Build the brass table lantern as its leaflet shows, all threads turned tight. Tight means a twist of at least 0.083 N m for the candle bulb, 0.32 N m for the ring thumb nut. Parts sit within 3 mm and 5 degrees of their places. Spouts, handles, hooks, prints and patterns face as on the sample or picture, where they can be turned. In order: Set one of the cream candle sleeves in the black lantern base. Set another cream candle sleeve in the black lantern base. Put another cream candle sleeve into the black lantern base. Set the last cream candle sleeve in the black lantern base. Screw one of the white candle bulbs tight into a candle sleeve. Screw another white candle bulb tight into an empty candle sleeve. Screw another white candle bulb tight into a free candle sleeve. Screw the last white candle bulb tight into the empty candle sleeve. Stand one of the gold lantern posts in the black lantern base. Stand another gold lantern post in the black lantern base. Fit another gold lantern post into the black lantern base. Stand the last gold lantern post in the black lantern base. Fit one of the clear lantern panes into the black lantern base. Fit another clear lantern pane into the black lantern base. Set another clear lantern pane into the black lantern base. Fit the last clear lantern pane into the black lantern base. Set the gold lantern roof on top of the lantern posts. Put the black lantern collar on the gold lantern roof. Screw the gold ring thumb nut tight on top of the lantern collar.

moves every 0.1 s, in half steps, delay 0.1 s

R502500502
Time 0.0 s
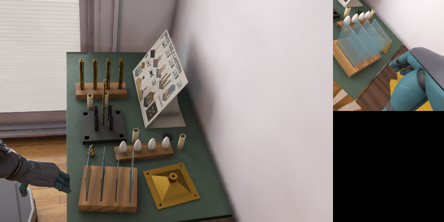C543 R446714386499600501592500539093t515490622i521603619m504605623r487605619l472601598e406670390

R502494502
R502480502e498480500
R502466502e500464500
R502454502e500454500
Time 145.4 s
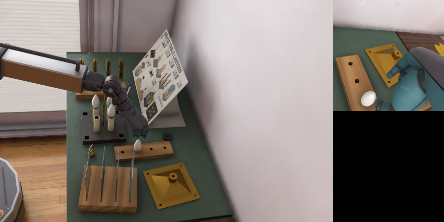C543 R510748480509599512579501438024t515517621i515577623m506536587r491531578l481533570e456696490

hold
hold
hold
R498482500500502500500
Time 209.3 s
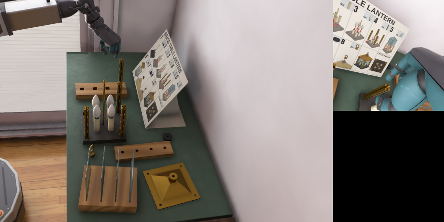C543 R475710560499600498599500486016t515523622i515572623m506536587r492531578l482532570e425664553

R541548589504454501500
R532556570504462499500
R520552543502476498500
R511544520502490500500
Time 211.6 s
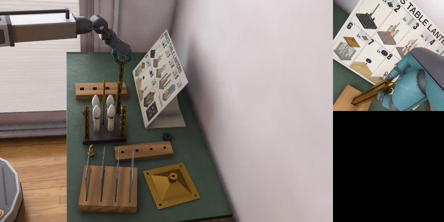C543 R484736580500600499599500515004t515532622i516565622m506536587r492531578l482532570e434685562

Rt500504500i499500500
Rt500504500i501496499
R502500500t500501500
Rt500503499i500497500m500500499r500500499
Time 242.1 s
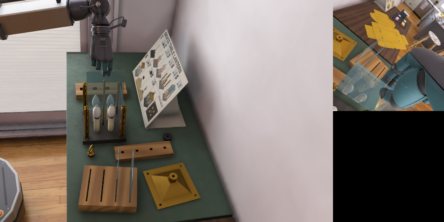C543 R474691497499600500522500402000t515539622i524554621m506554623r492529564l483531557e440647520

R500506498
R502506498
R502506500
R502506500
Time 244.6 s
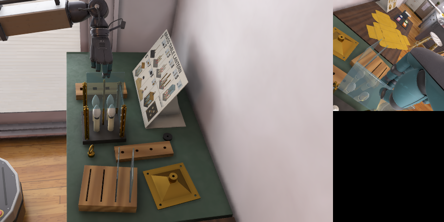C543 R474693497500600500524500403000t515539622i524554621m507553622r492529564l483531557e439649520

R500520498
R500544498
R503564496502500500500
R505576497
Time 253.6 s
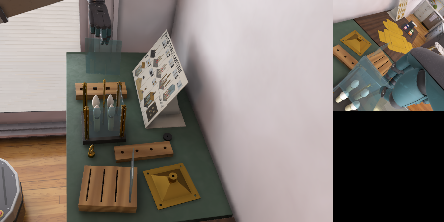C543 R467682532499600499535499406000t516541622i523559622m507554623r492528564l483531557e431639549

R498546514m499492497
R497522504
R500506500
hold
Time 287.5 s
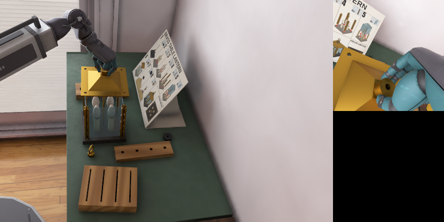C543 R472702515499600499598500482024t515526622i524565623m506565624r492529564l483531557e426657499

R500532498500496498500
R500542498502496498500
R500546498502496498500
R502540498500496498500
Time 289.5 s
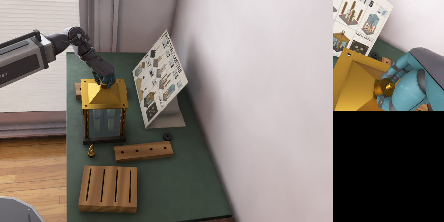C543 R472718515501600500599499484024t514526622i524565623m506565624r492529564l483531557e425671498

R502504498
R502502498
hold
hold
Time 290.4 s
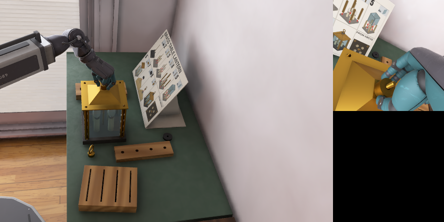C543 R471720515501600501599499484028t514523622i524567623m505566624r492529564l482531556e425672498

R502462498t500500499i499501500r500500501l501500500
R502452498t500498500i500503500m500503500r501500500
R504450499t500495500i500506500m500508500r500500503l500500502
R517456496500494500500t500493500i500509500m501511499r499501505l500500508
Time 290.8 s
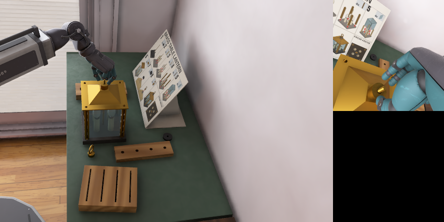C543 R472710515501600501599499484033t514521622i524570623m504570624r492529565l483531557e425664498

R529464492500488500500t501492500i500510500m502511499r499501506l500501510
R548478489500482500500t501493500i500509500m502509499r500500503l500500505
R567494486500474500500r500501503l500500505
R584520482500466500500t500498500r500501503l500501506
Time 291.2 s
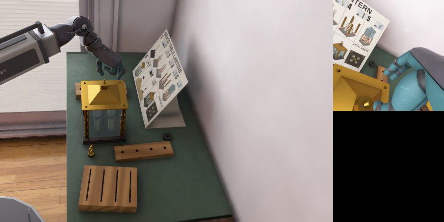C543 R481705513501600501600499498053t515513622i524581623m506582623r492530572l482531565e434660494

R592544480498462500500
R594564480500462500500r500501503l500501502
R592578480500462500500l500501502
R590584481500464500500r500500502
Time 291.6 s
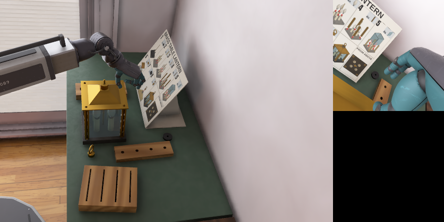C543 R501718509500600500596500528055t515513622i524582623m506583623r492531576l481532569e454670485

R587586485500468500500
R588590491500472498500
R587590497500476498500
R587590501500480500500
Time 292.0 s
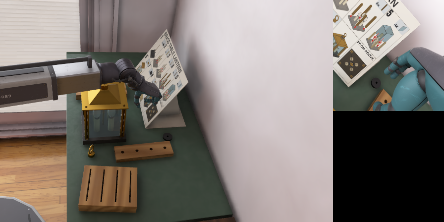C543 R520737507500600500588500548055t515513622i524582623m506583623r492531578l481532570e474686481

R586590505500482500500
R584592509500486500500
R577594510500488500500
R565594510502490498500
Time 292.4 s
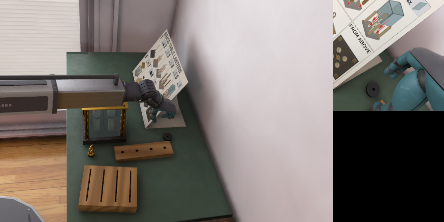C543 R538757508499600499581501558055t515513622i524582623m506583623r492531578l481532570e495703481

R551588510502492498500
R534570505
R516548502500498500500
R504524501
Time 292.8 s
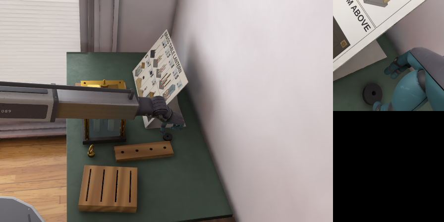C543 R546772510499600500579501562055t515513622i524582623m506583623r492531578l481532570e504716482

hold
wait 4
R500500500
hold
R500500500
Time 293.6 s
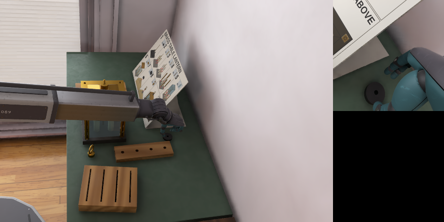C543 R546773510499600500579500562055t515513622i524582623m506583623r492531578l481532570e503717482

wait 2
R500512500t500503500i500497500m500497500
R500522500498500500500t500504500i500495500m500495500
R500526500t500504500
R500526500t500503500i500495500m500495500
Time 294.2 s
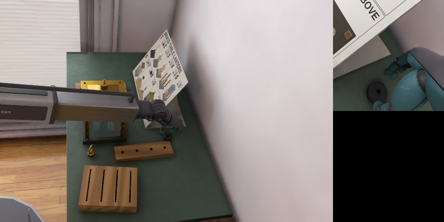C543 R546776510500600499579501562048t515515622i524578623m506579623r492531578l481532570e503720483

R500522500i500495500m500495500
R500514500t500502500i500495500m500496500
Rt500502500i500495500m500496500
R500502498t500503500i500494500m500496500
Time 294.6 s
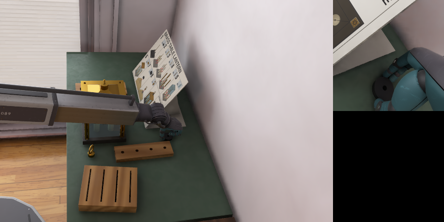C543 R546780510499600499579501562041t515518622i524573623m506574623r492531578l481532570e503723483

Rt500499500i500499500m500496500
Rm500495500
Rt500504499i500495499m500499499l501500500
Rt501511498i499493499m500498499r500499497l501500498
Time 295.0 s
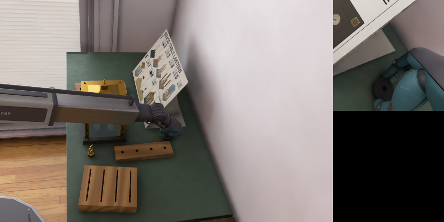C543 R546780510500600499579501562039t515517622i524571623m506570623r492531578l482532570e503723483

R500498498t501515498i499492499m500496499r500499496l502499496
R498484500m500496499r500499496
R494466499i499491499m500495499r500499496l502499496
R478448499r500499496l502499496
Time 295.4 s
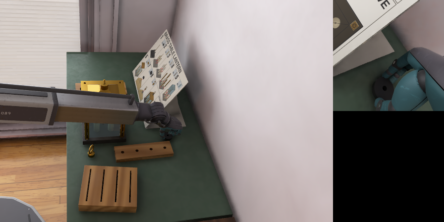C543 R545776510500600499579501562037t515519622i524571623m506571623r492530574l483531566e502720483

R460432498500498500500r500499496l501499496
R442414497t501513497r500499496l501499496
R430404497500496500500r500499496l501500497
R426400497r500499496l501500497
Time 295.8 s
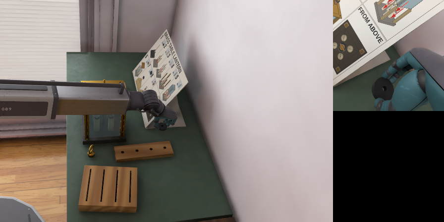C543 R533758509500600499578500563037t515519622i524570623m506570623r492529569l484530560e490704481

R426400497502496502500r500499496
R423402499500492502500
R423404501500490502500t502513497r499500497l500501499
R421406502500486502500
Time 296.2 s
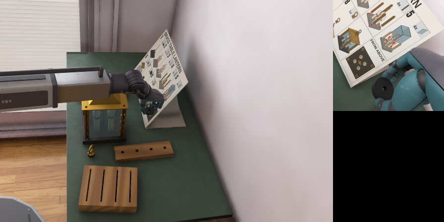C543 R516736509500600499574500567037t515519622i524570623m506570623r492528566l484530558e474685479

R418406506500480500500
R416410510500474500500r500501498
R411414511500468502500
R409418517499462504500
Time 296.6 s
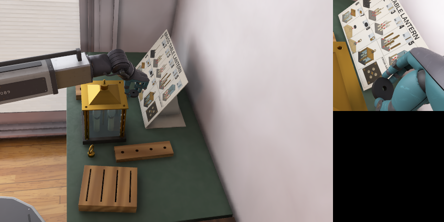C543 R496716511501600499561500580037t515519622i524570623m506570623r492529565l483531557e459669477

R408426519500458502500
R417446516502460502500
R429468514502464502500
R444492510500472502500
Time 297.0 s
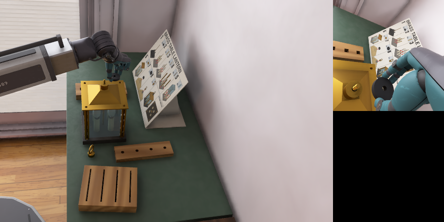C543 R478704515501600499535500594037t515519622i524570623m506570623r492529565l483531557e449659477

R457514506500480502500
R475526504500488502500
R491528503500494502500
R500518500
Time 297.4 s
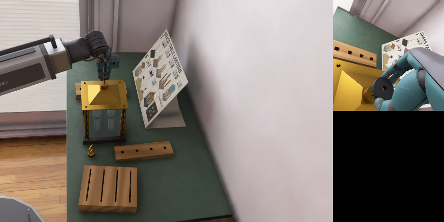C543 R471708516501600499525501597037t515519622i524570623m506570623r492529565l483531557e445662477

hold
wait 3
R502502498
hold
R504502499
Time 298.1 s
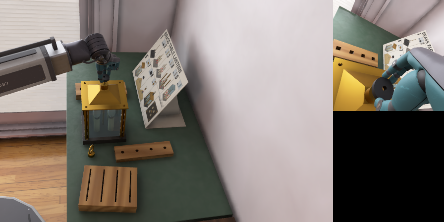C543 R471709516500600499525501597037t515519622i524570623m506570623r492529565l483531557e445663477

R504502499
R504502499
R502504498
R502504498
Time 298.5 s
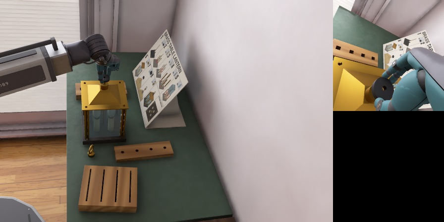C543 R471710516500600499525501597037t515519622i524570623m506570623r492529565l483531557e446664477

R502504498
R502506498
R502508498
R502508498
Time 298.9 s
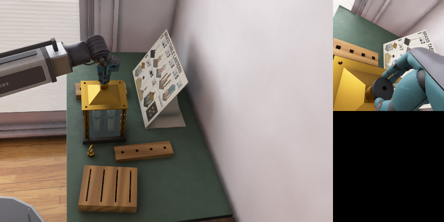C543 R471711515500600499525501597037t515519622i524570623m506570623r492529565l483531557e446665477

R502510500
R502510500
R502510498
R502512498
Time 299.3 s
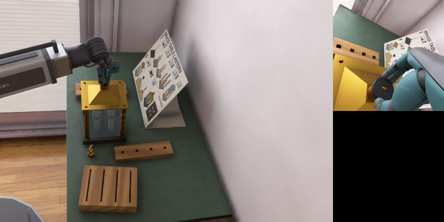C543 R471713516500600499525501597037t515519622i524570623m506570623r492529565l483531557e446667477

R502510498
R502506500
hold
hold
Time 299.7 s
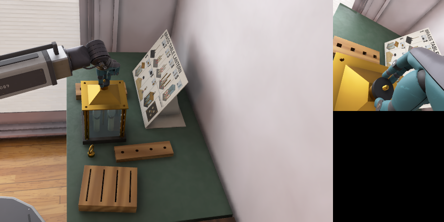C543 R471715516500600499525501597037t515519622i524570623m506570623r492529565l483531557e446668477

hold
Rt501506499i500495499m500498499
R502502498t500499500i500499500m500499500r500500499
Ri500501500m500501500r500500499
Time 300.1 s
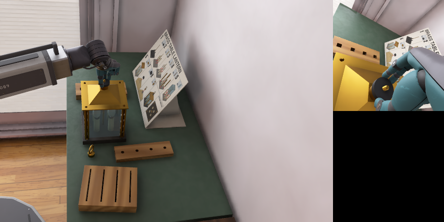C543 R471715516500600499525501597038t515518622i524571623m506570623r492529565l483531557e445668477

R502498498r499500500
R502482498t500500499i500501500m500502500r499500500
R502464498t500499500i500501500r500500499
R503456496t500495500i499505500m500505500r501500500l500500501
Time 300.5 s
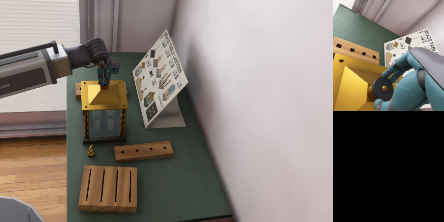C543 R471711515500600499525501597041t515517622i524572624m506572623r492529565l483531557e446665477

R503456492500502500500t500493500i499510499m500509500r500501505l500500502
R510464477500506500500i500510499m500509500r499501506l500500509
R516474458502508502500t500498500i500505500r499502509l499501507
R524490437502508502500t500501500m500502500r499501503l500501505
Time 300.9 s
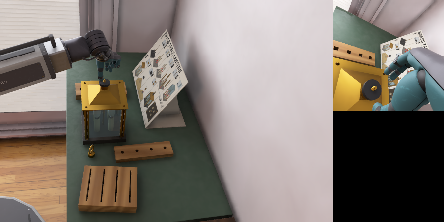C543 R473703510500600500529500596057t515510622i524583623m506582623r492530572l482531564e446658473

R530506424t500502500r500501503l500501502
R530526422t500502500r500501503l500500505
R527540431
R517542454r500500502
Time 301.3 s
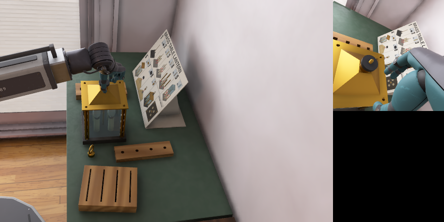C543 R478708494500600500530500595054t515513622i523582623m506582623r492531577l482531568e450662459

R510536475r500500501l500501502
R503522490
hold
R502500500
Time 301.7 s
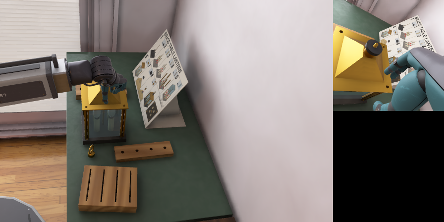C543 R479713491500600500530500595054t515513622i523582623m506582623r492531578l482532570e451666457

hold
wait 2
B496501500
B484505500
B470510500
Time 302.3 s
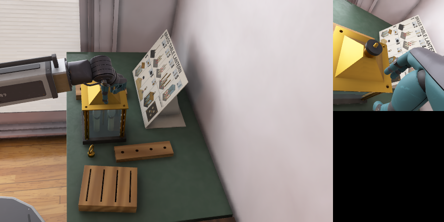C543 R479713491499600500530500595054t515513622i523582623m506582623r492532578l482532570e448666457

B461512499
B461512499
B471509499
B487504500
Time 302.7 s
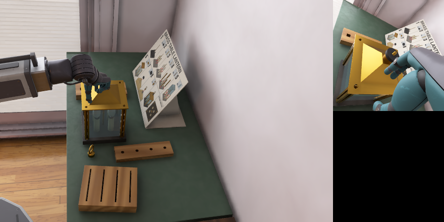C543 R460712489500600500530500595054t515513622i523582623m506582623r492532578l482532570e431666455

hold
hold
hold
hold
